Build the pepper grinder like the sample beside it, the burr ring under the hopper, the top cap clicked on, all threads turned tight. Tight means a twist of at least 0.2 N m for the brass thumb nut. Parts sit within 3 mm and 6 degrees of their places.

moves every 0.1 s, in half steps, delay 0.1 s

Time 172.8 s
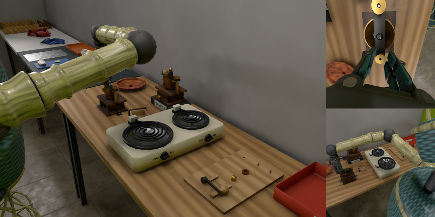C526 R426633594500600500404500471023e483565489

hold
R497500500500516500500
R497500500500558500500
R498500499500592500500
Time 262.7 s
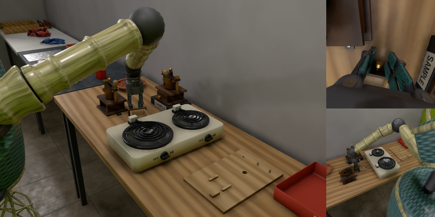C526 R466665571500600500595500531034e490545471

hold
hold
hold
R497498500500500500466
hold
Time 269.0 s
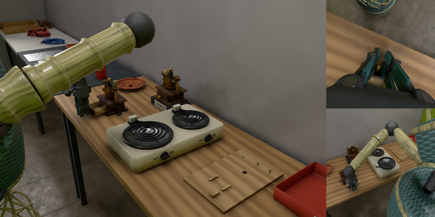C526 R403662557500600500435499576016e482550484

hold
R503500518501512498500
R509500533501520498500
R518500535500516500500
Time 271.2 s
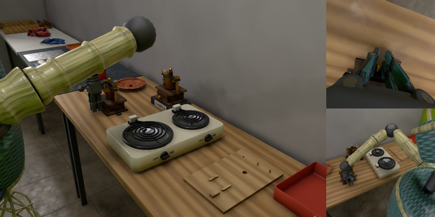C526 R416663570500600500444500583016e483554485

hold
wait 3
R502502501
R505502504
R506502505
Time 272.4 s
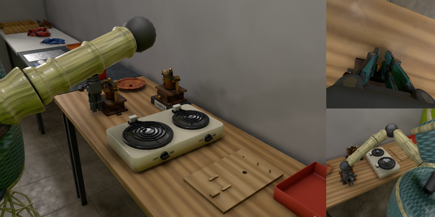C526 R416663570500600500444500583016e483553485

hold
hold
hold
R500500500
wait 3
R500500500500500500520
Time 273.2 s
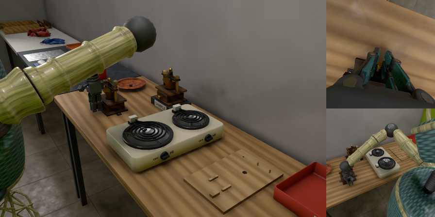C526 R416663570500600501444500583016e483553485

hold
hold
hold
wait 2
R488482493500500500519
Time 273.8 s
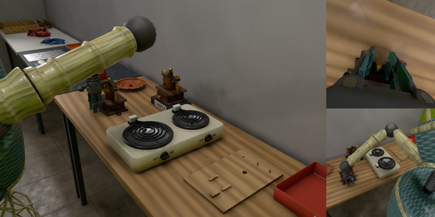C526 R416663570500600501444500583036e483553485

R474462484
R467436478
R462416474
R467400478
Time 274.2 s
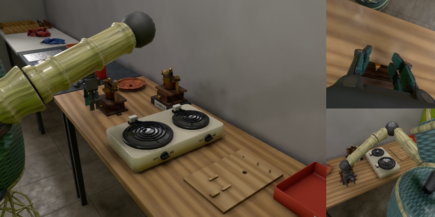C526 R411653567500600501444500583055e482545482

R471394481
R477400484
R483414489
R488434493
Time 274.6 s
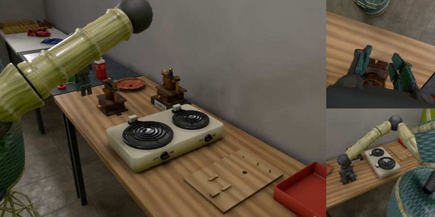C526 R405631563501600501444500583055e480533477

R491454495
R496478499
hold
R500500500
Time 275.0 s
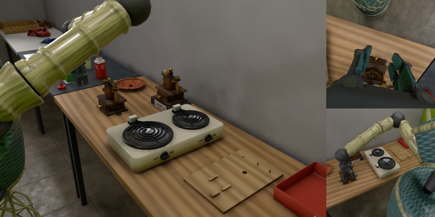C526 R404623562501600501444500583055e480531475

hold
hold
hold
hold
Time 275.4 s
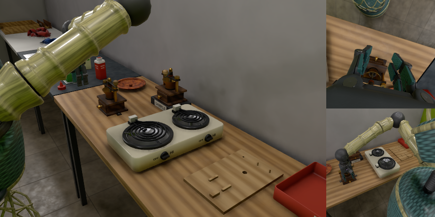C526 R404623562501600501444500583055e480531475

hold
hold
R500500500
hold
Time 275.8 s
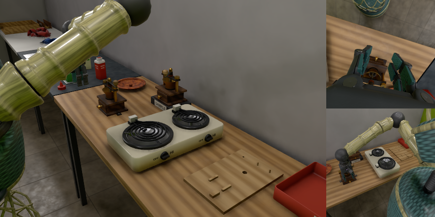C526 R404623562501600501444500583055e480531475

done
